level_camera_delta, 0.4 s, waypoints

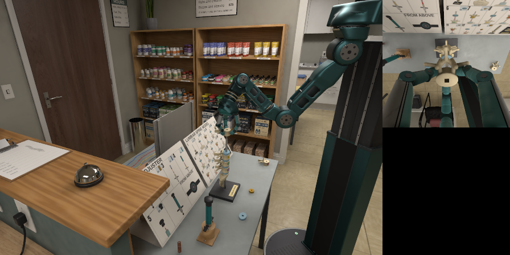R 162 429 1007, 0 100 0, 84 0 54, 34, tips 0 -26 152, 24 14 152, -19 11 152. Base. Camera 780, -1 37 93, 100 3 0

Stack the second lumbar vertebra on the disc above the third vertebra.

R500510500500500500485t500508497i488498496m510495496 B500500500
